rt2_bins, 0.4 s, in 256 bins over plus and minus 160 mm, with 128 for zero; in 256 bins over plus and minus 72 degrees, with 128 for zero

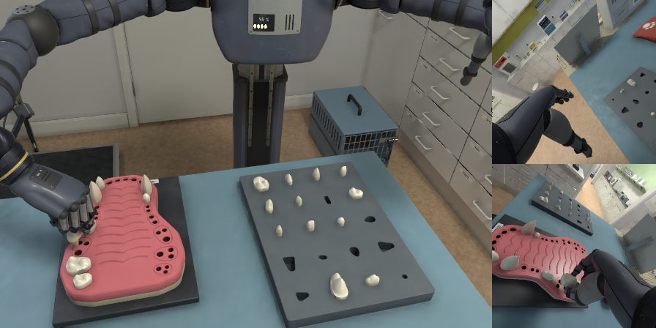R 578 -394 109, 0 0 -100, 20 98 0, 11, tips 15 28 125, 15 65 126, 7 43 67, -10 41 60, -21 40 54. L 546 274 325, 0 0 -100, -100 0 0, 96, tips 15 12 123, 21 -106 124, 4 -106 125, -13 -107 122, -28 -104 102. Base. Camera 1133 -159 682, -77 8 -63, 8 100 2

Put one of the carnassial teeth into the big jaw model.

0 129 128 107 128 128 128 255 128 128 128 128 128 128 128 128 128 128 128 128 128 128 128 128 128 128 128 128 128 0 128 128 128 128 128 128 128 128 128 128 128 128 128 128 128 128 128 128
